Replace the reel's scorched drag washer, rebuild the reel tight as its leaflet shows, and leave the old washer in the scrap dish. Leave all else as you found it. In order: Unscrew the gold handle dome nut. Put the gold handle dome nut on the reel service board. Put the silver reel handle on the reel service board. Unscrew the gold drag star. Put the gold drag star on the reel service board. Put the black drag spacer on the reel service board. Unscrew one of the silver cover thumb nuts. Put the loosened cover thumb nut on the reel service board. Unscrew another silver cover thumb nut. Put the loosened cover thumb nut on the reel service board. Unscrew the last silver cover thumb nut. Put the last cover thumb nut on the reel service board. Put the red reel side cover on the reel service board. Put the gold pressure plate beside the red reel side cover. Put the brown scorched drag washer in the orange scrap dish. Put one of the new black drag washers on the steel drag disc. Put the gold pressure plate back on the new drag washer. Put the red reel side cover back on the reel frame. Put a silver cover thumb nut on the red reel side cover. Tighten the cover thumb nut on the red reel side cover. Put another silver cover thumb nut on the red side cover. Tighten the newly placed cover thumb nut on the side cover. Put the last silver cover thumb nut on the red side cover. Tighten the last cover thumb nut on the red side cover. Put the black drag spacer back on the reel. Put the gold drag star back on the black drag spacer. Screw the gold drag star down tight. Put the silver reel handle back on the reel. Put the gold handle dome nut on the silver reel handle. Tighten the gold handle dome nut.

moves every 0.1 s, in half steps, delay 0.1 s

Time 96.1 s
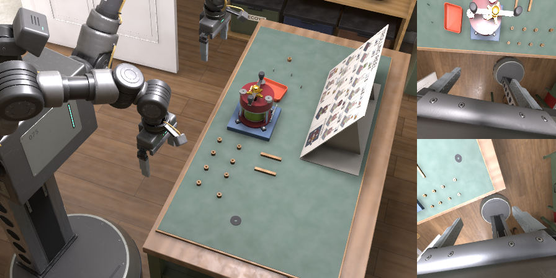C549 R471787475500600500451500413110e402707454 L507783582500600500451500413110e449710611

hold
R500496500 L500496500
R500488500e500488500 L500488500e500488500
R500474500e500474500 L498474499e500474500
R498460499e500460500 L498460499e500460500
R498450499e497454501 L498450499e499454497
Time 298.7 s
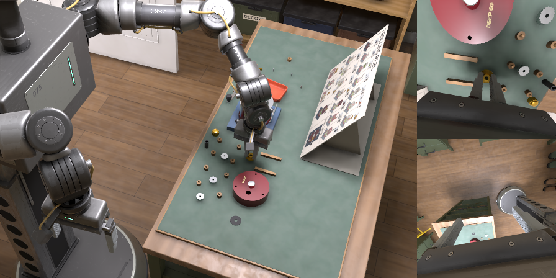C549 R442746389500600500403500526110e379674385 L538850529500600500409500542015e508745571

L499512502
L500504500500500500511
hold
hold
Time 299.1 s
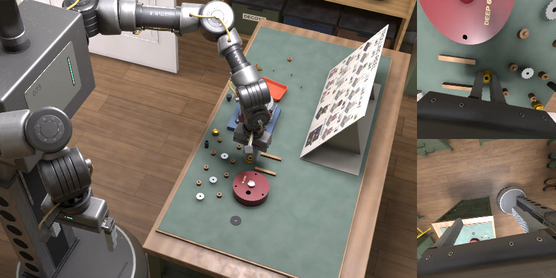C549 R442746389500600500403500526110e379674385 L538853529500600500409500543016e508748570

hold
hold
hold
hold
L500478500500504500500
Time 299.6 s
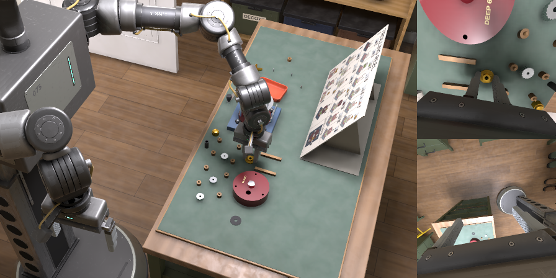C549 R442746389500600500403500526110e379674385 L538853529500600500409500542026e508748570

L499450502500508500505
L501416507500520500500
L500394518500530500509
L501380530500536500500e491422547
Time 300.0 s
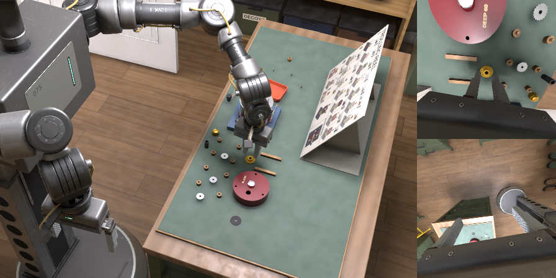C549 R442746389500600500403500526110e379674385 L538844530500600500412500548029e508742573

L502380543500538500505
L503388559501538503500
L505396571501538503500
L506408585500538500500
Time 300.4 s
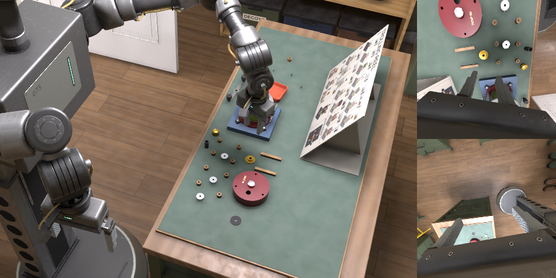C549 R442746389500600500403500526110e379675385 L538821538501600500428501569040e505726583

L507420597500536500500
L506444598500530500500
L507468592502524501500
L505498567e484492539
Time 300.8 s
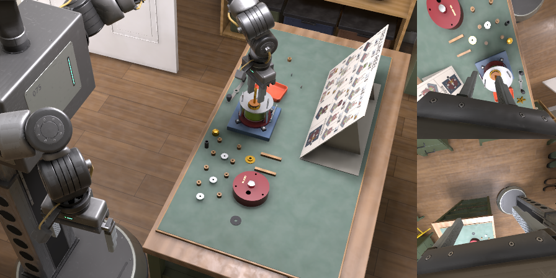C549 R442746389500600500403500526110e379675385 L540804558500600499448501586040e497715601

L503516539
L502518514
L501508503500500500500
hold
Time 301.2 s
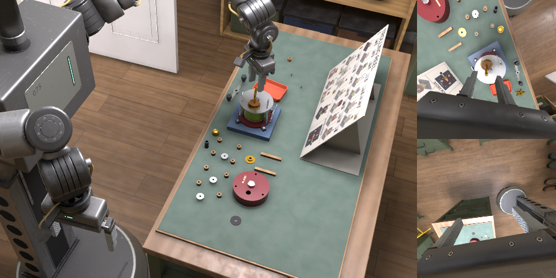C549 R442746389500600500403500526110e379674385 L540806566500600500451500587040e497716604

hold
hold
L500518500
L500538500
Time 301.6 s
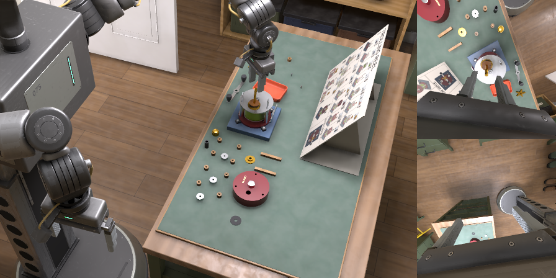C549 R442745389500600500403500526110e379674385 L540806566500600500452500587040e497716604

L500554500e512542503
L500558500e512548503
L500562500e512546499
L500560500e510542498
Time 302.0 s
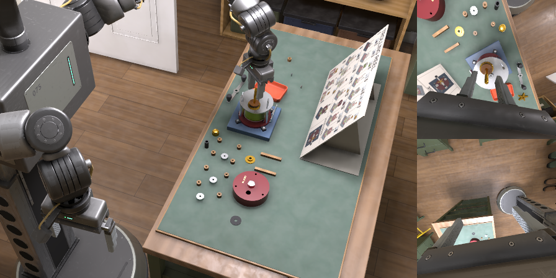C549 R442746389500600500403500526110e379675385 L540817566500600500451500587040e499725604

L500546500e507542503
L500532500
hold
hold
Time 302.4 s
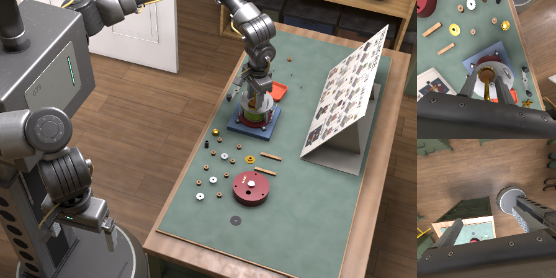C549 R442746389500600500403500526110e379674385 L540825566500600500452500587040e500730604

hold
L498498499500500500481
hold
L500498500
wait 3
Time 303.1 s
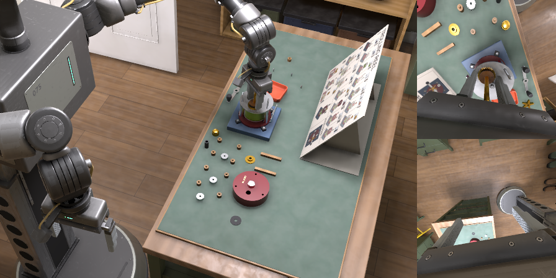C549 R442746389500600500403500526110e379674385 L541825566500600500452500587040e500731604

hold
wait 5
L500498500
hold
L500494500
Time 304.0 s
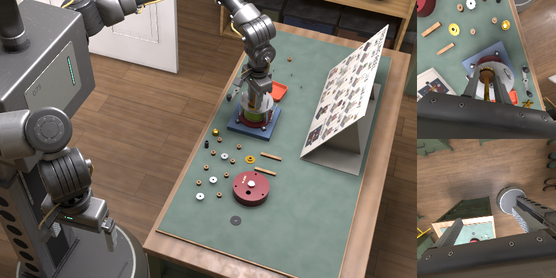C549 R442746389500600500403500526110e379674385 L540825566500600500452500587031e500731604

L499476502
L499456502
L498448499
L498454499
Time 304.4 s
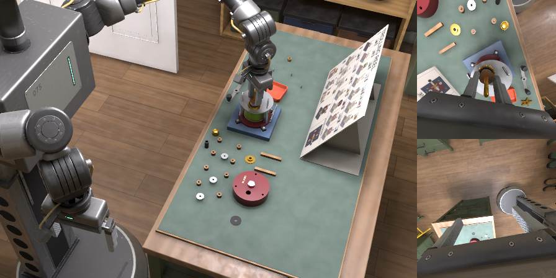C549 R442746389500600500403500526110e379674385 L541821566500600500451500587031e499728605

L499472497
hold
hold
hold
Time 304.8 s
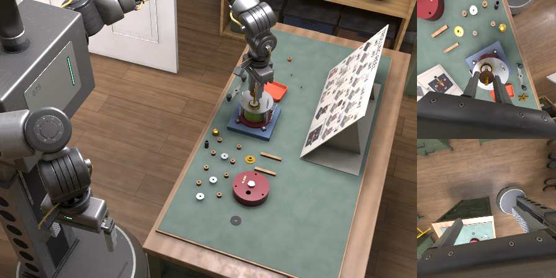C549 R442746389500600500403500526110e379674385 L540815566500600500452500587031e499725605

hold
L500480500
L499456502
L501436503
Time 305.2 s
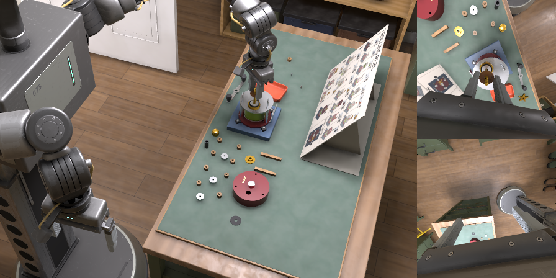C549 R442746389500600500403500526110e379674385 L540814566500600500452500587031e499725605

L501432507500498500500e487454498
L511446528500496500500e487454500
L522470551502494501500
L533504578500492500500
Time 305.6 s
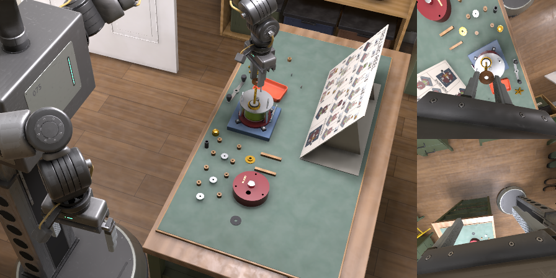C549 R442746389500600500403500526110e379674385 L542801569500600500450500587031e495716606

L541536595500490500500
L543562600500488500500
L540574597500488500500
L536582586501488498500
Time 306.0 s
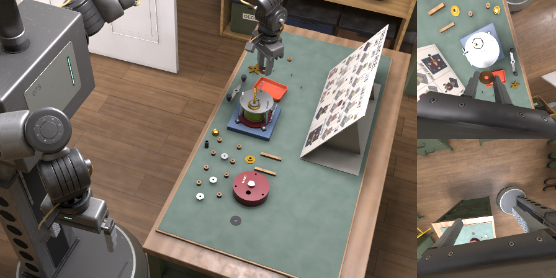C549 R442746389500600500403500526110e379674385 L549806585499600500445500583031e495721610

L533588578501488498500
L530596570501488498500e515584496
L528602562501490498500e517594488
L519604549501492498500e515592483
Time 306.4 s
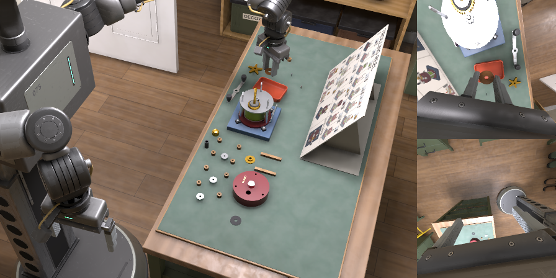C549 R442746389500600500404500526110e379674385 L555823601500600499438500579031e498733610

Re499498506 L513594533501494498500e512576475
L507574517e510556478
L504550506
L502522501
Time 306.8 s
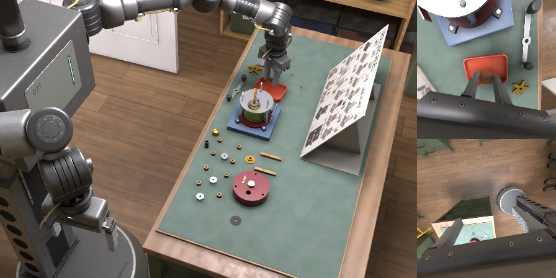C549 R442746389500600500403500526110e379674386 L558842609500600500435500576031e500749606

L498510499
hold
hold
hold
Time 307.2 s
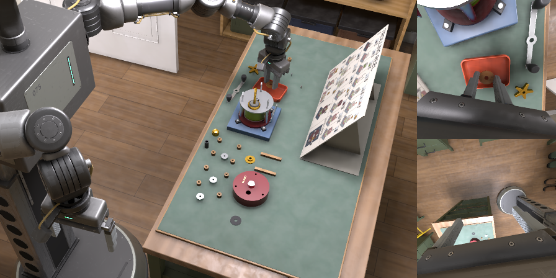C549 R442746389500600500403500526110e379674386 L558845609500600500435500576031e501751605

L500518500
L498536499
L498542499
L502530501
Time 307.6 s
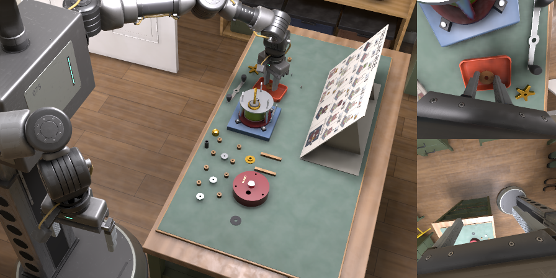C549 R442746389500600500403500526110e379674386 L558849609500600500435500576031e501754604

L500516500
L500504500500500500510
L498500499
hold
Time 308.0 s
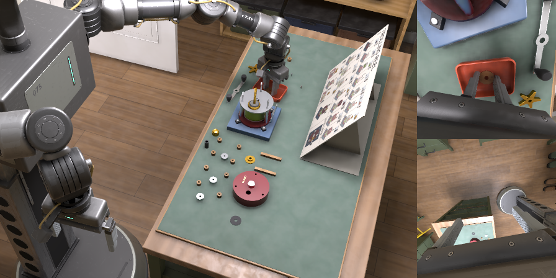C549 R442746389500600500403500526110e379674386 L559853609500600500435500576031e501757602

hold
hold
hold
hold
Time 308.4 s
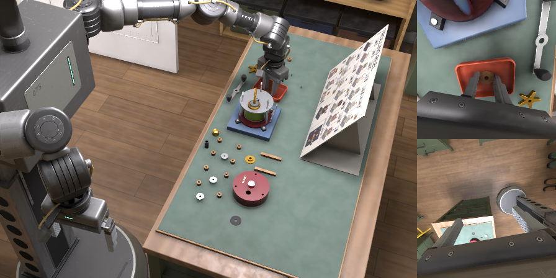C549 R442746389500600500403500526110e379674386 L558853609500600500435500576038e501757602

hold
hold
hold
L500476500
L500452500
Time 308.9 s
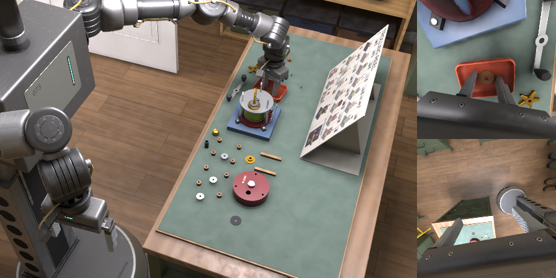C549 R442746389500600500403500526110e379674386 L558853609500600500435500576041e501757602

L500428500
L497416496
L493398481
L490386462
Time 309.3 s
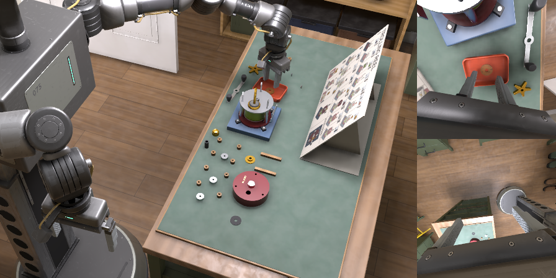C549 R442746389500600500403500526110e379674386 L558841608500600500435500576041e500748606

L484388437
L480400417
L475416399e497434488
L472430387e502436472
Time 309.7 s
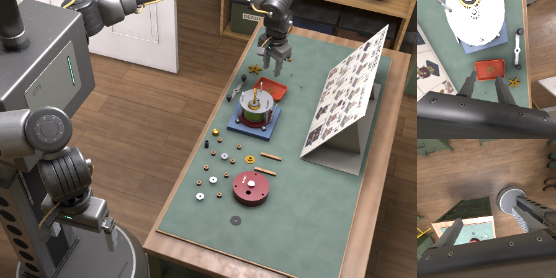C549 R442746389500600500403500526110e379674386 L556819598501600500435500576041e498734611

L470444379e506442461
L469456376e509456453
L470466374e512460443
L469474372e513466435
